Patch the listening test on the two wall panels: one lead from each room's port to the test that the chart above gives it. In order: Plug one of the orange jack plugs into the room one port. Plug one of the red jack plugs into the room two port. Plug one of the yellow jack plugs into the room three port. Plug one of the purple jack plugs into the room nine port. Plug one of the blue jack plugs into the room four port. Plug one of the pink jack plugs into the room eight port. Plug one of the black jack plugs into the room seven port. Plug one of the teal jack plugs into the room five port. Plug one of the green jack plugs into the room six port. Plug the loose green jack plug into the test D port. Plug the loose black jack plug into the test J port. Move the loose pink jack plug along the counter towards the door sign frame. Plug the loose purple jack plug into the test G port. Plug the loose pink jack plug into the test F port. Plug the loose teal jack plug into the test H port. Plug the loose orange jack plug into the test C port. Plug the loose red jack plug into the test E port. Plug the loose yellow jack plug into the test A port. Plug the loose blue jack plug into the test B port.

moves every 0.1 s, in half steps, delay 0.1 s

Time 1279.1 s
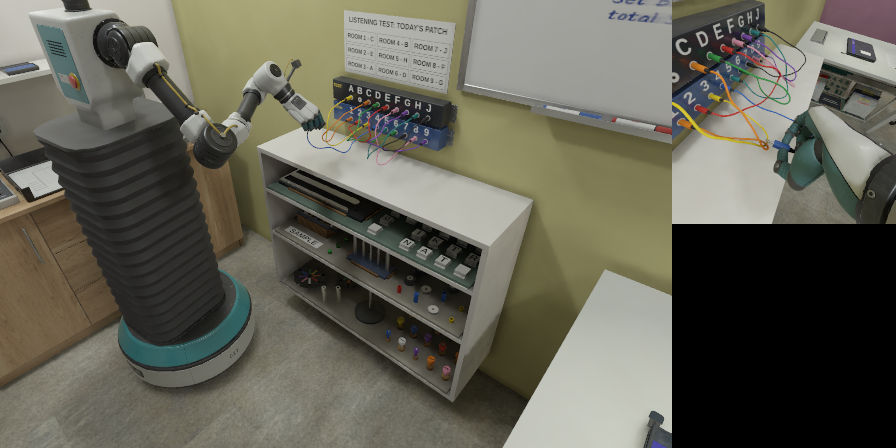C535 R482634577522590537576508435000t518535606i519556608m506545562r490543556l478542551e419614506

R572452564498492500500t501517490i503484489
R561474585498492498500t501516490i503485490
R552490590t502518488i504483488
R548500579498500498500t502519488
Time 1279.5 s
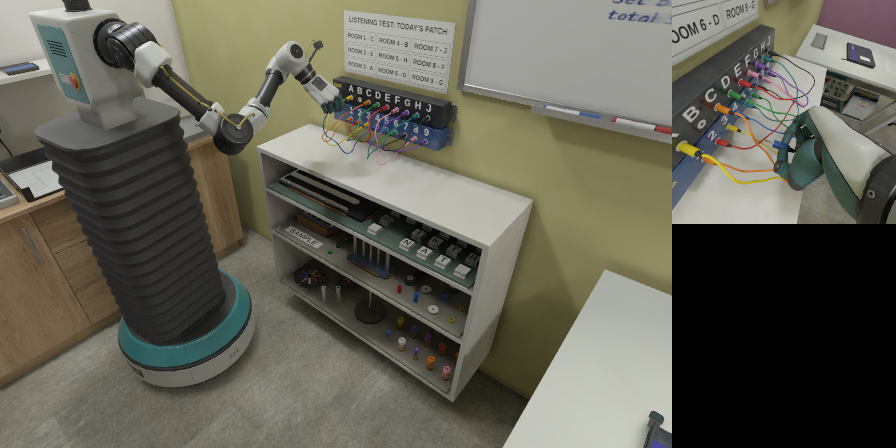C535 R498624587520591537576509436000t518535606i519556608m506545562r490543556l478542551e424619532

R540506564500504498500i504482487
R530510547500504498500
R518508529
R508504515t502517489i504484489
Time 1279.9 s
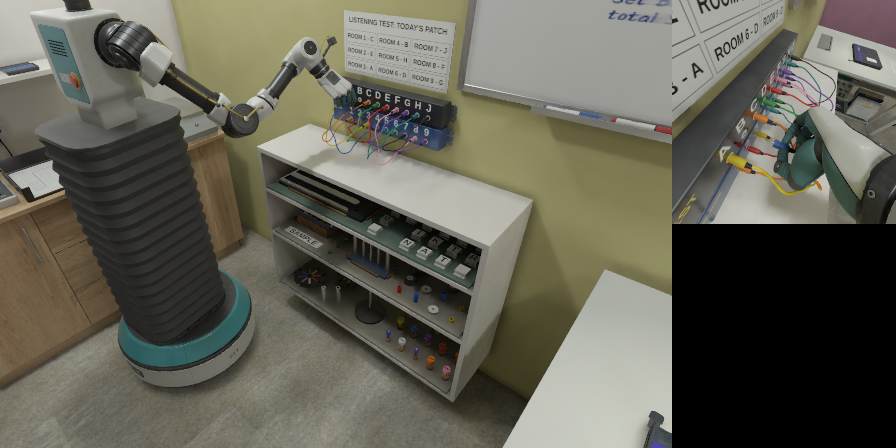C535 R507626601521591536575509434000t518536606i519556608m506545562r490543556l478542551e423618555

R503500506t501513492i503488492r500501499
Rt500508495i502492495m500500499
hold
Rm501500500
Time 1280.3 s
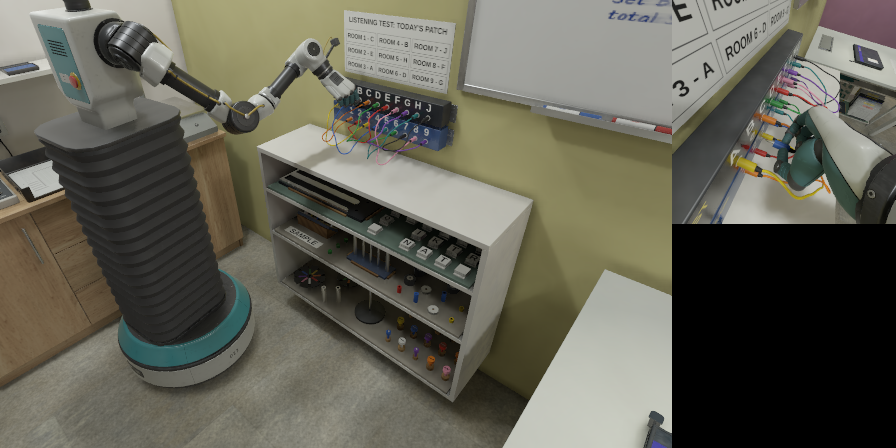C535 R509627603521591536575509434000t518535606i519556608m506545562r490544555l478542551e422617558

Rm500500501
hold
hold
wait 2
R500498502495504503500
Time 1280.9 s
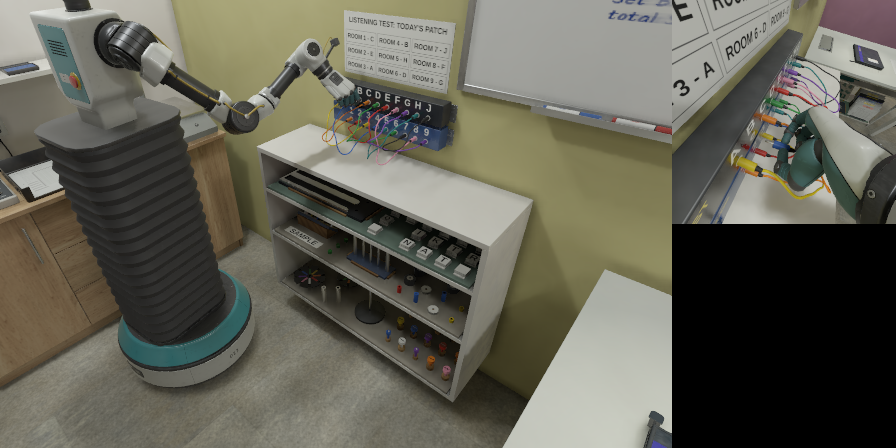C535 R509627603522591536575508434001t518535606i520556608m506545562r490544555l478542550e422618558

R503498506493506507500
R507498511491506509500
R509498509488506511500
R505498507489504509500
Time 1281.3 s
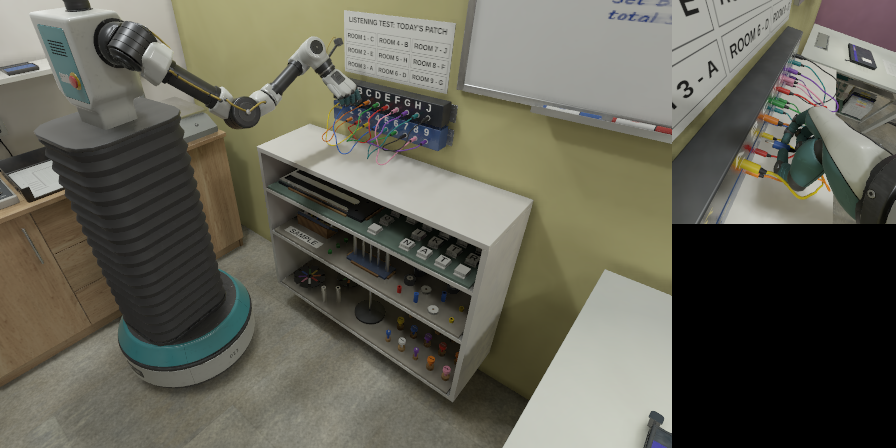C535 R510628605518593532572509432001t518535606i520556608m506545562r490544555l478542550e423615563

R503496506491504507500
R503496506
R503496506
R503496506
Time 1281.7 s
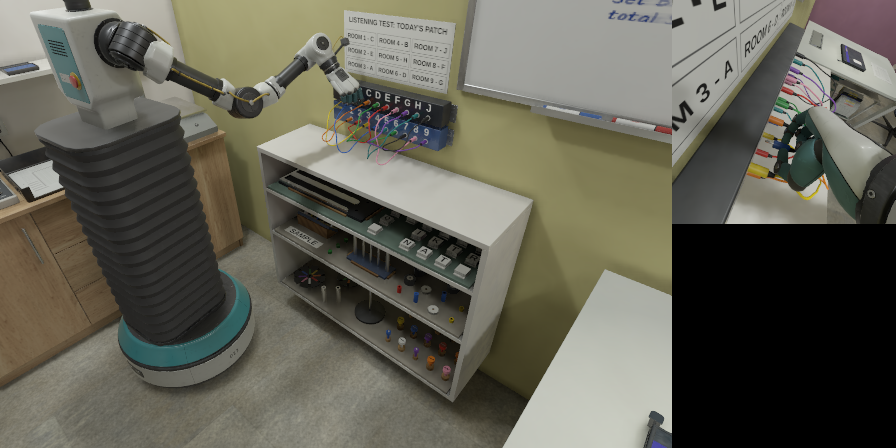C535 R511628606514596525570508429001t518535606i520556608m506545562r490544555l478542550e424610570

R505496507
R501496504
R499496504
hold
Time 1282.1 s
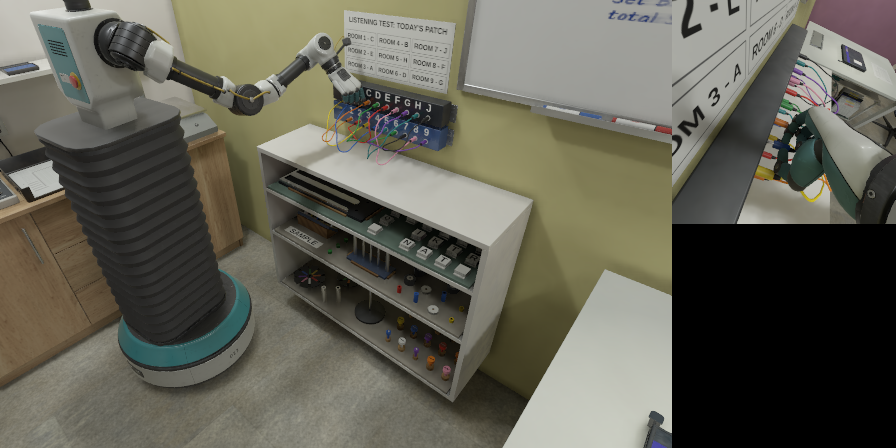C535 R513628607514596525570508429001t518535606i520556608m506545562r490544555l478542550e424608572

hold
hold
R496498499503500496500t502511494i501490494r500500501
R496498499505500495500
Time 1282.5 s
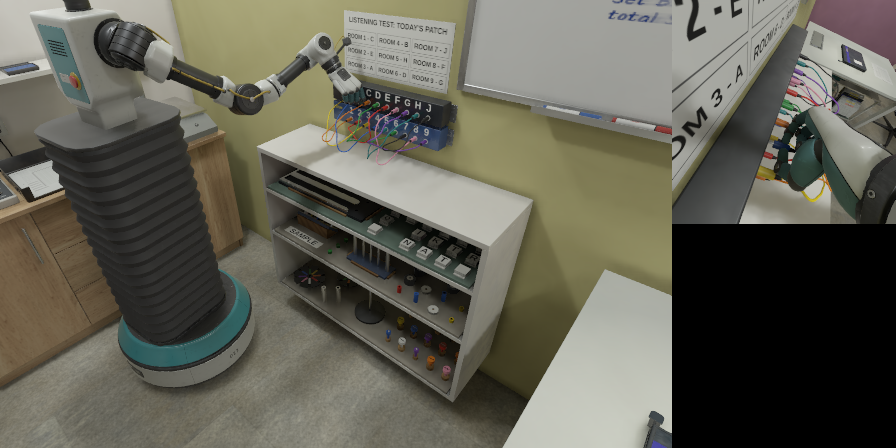C535 R513628608514596525570508429001t518535606i520556608m506545562r490544555l478542550e424608572

R496498497505502497500t501512494
hold
R498496500500500500500
hold
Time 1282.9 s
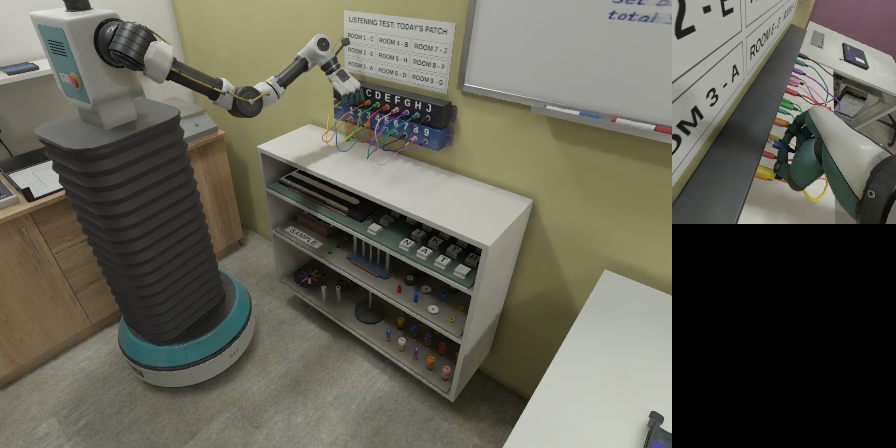C535 R513629608517595528570509429000t518535606i519556608m506545562r490544556l478542551e424610571

hold
R498496502
R499496504
R501496506
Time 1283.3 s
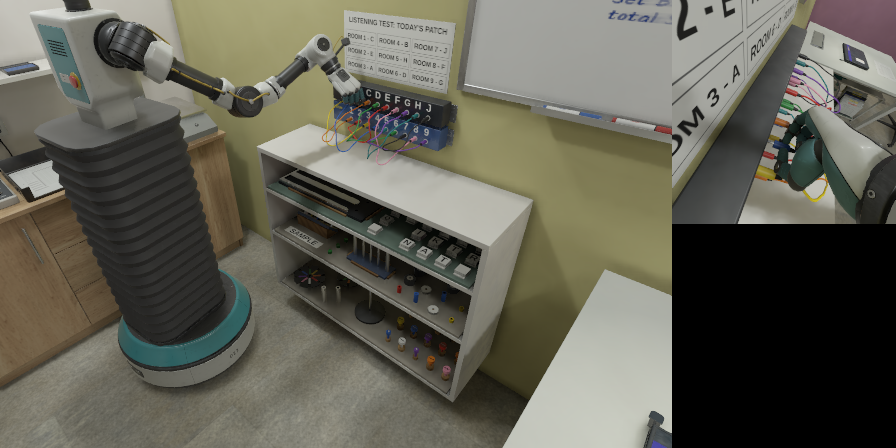C535 R513628608517595528570509429000t518535606i519556608m506545562r490544556l478542551e424609571

R503496508t502513493i502489494
R505496511t503515491i503487492
R504496513t503517489i503485490
R506498513t503520487i504483488
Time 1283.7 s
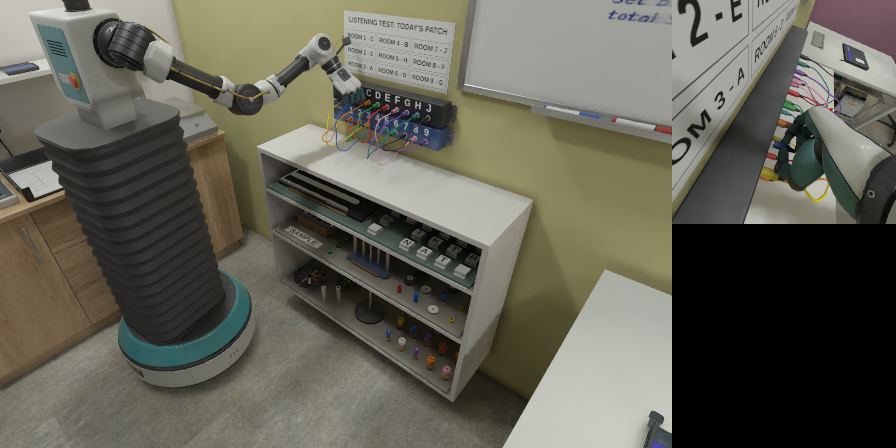C535 R514628609516595527570509429000t517535606i519556608m506545562r490544556l478542551e424608573

R506498513t503522486i504481486
R506498513t504523484i505479484
R508498515
R508498517t505523484
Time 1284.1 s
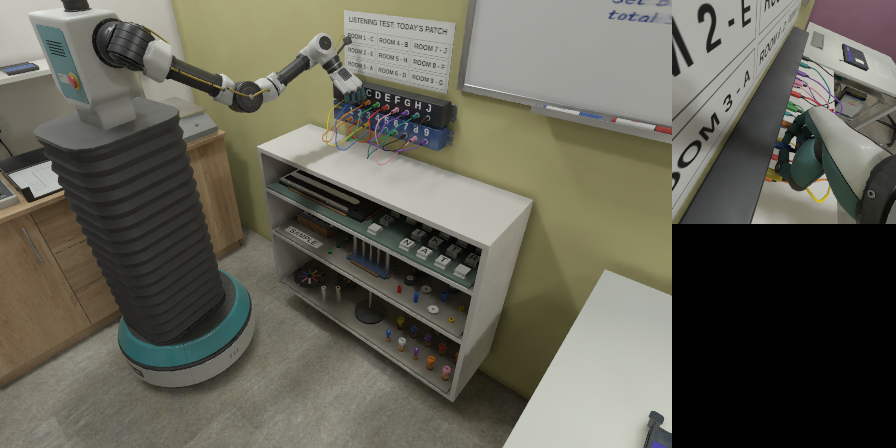C535 R515628610517595527569508428000t517536606i519556608m506545562r490544556l478542551e424607574

hold
hold
R499498506
R494498501t503518489i504482488
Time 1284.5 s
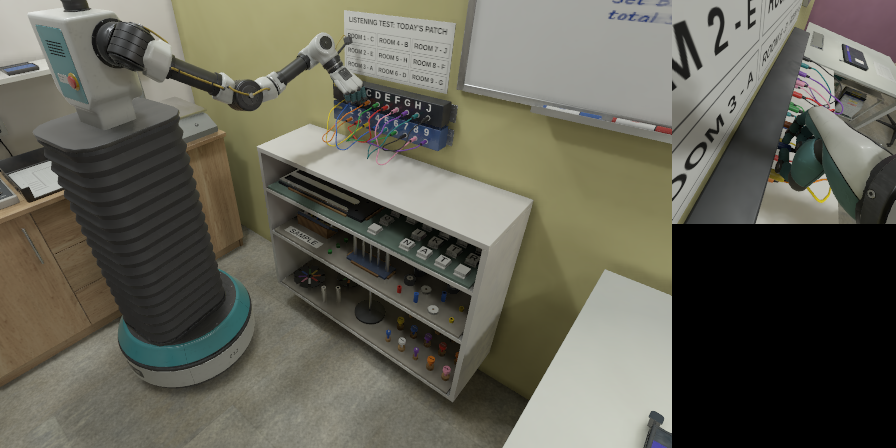C535 R515628610517595527569508428000t516536606i518556608m506545562r490544556l478542551e425606575

R492498499t501506497i501493497
Rt500499500i500501500
Rt500497500i500503500
Rt500496500i500504500
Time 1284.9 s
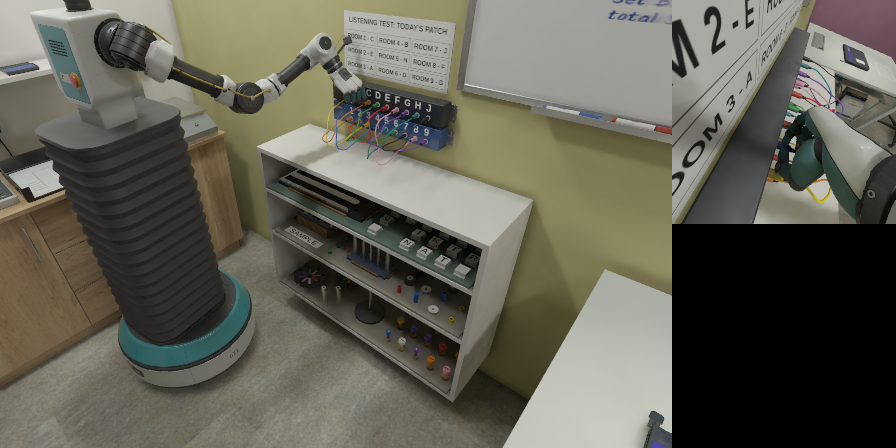C535 R515628610517595527570508429000t517536606i518557609m506545562r490544556l478542551e424607574

hold
R496502501t499496501
Rt499496501i499501500
R494500499i499502500
R491486495t498495501
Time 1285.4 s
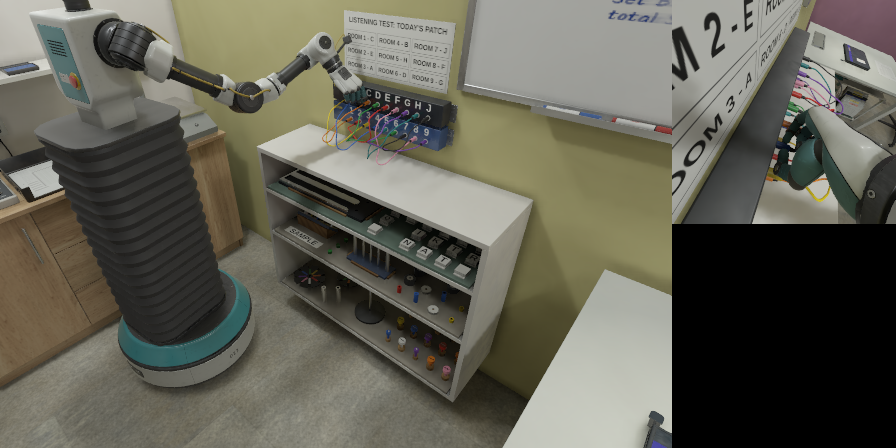C535 R514627610517595528570509429003t517534605i518559608m506545562r490544556l478542551e424607574

R488470486
R489460462504502499500t500500501i500501500m500499502r500499502l500499501
R493464434508506499500t501496501i499508500m500498507r500498503l500498504
R497472407510506497500t499487501i498516499m500498507r500498506l501498506
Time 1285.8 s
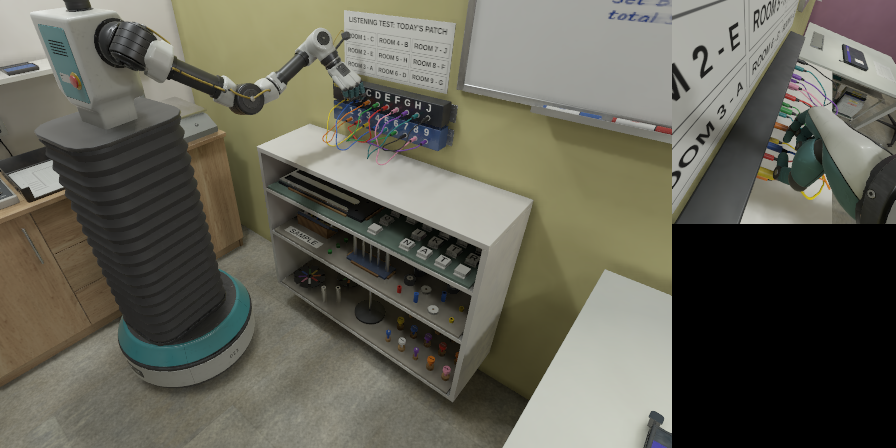C535 R513623607517594529569510429008t516530606i518561608m506545563r490543557l478542551e425608570

R493478392510504497500t498489500m500499507l500500504
R482476395t499492500m500500505r500500504l501500502
R470470407t501497500i500502500r500500502l500500502
R462466426496496501500m500501502r500500502
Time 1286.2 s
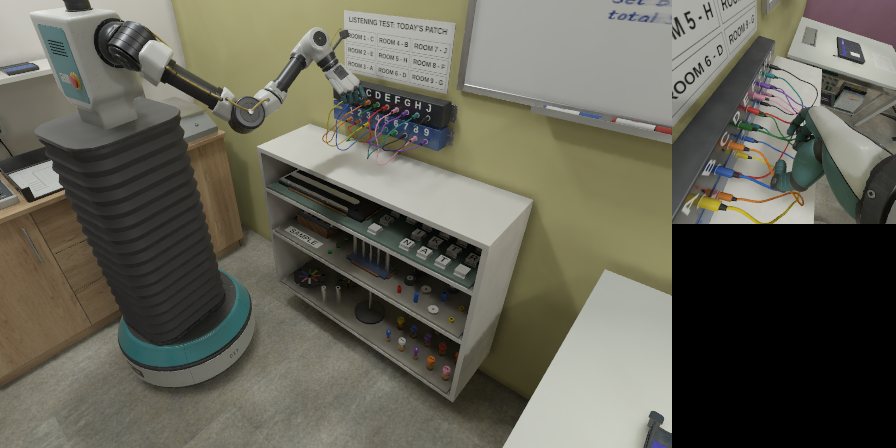C535 R512618585519592534567513427027t515518607i516577607m506543572r490541563l478540556e430611544

R459466444492494503500r500500502l500500502
R463470461490496503500
R471476474490496503500r500499501
R484486486r500499501
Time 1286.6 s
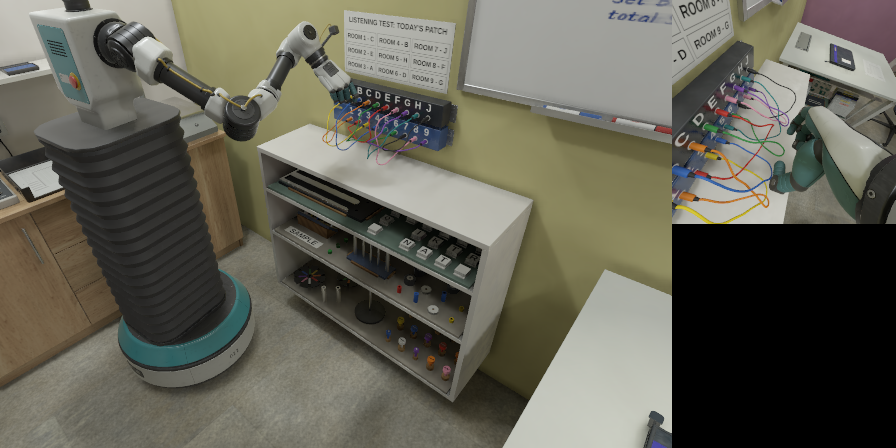C535 R504612572518594530569510428029t516517607i516577608m506544574r490541565l478540559e434602519

Rl501499501
hold
hold
hold
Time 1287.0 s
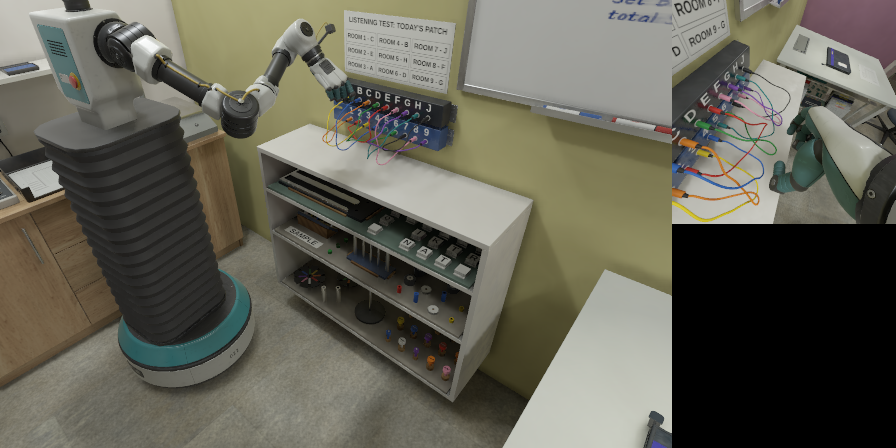C535 R502610570517595528570508429029t516517607i516577608m506544574r490540566l479539560e435598514

hold
R497496504
R499496504
hold
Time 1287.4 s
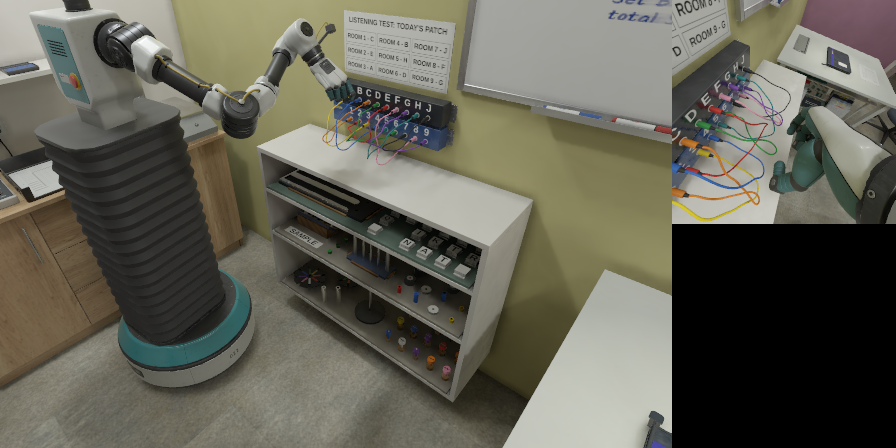C535 R502610570517595528570509429029t516517607i516577608m506544574r490540566l479539560e435599515

hold
hold
hold
hold
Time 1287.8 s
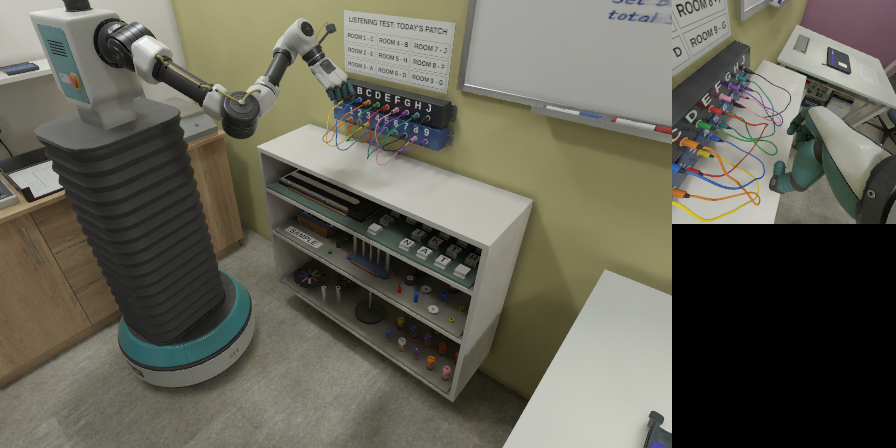C535 R502610570517595528570509429029t516517607i516577608m506544574r490540566l479539560e435599516

hold
hold
hold
hold
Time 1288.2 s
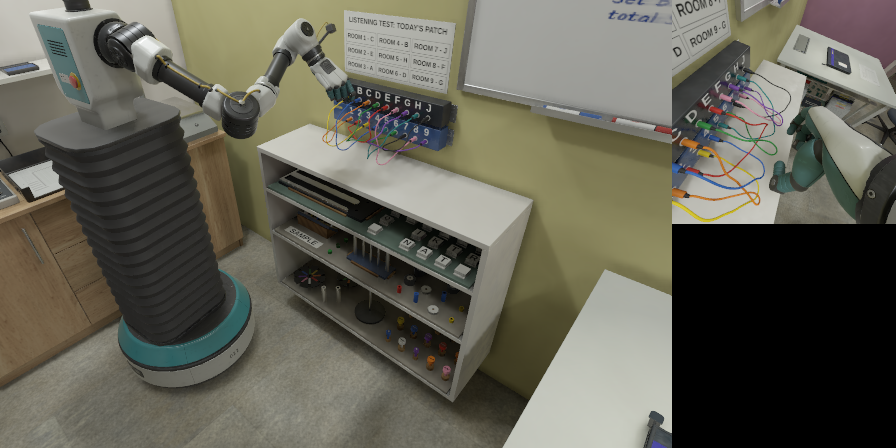C535 R502610570517595528570509429029t516517607i516577608m506544574r490540566l479539560e435599516

done
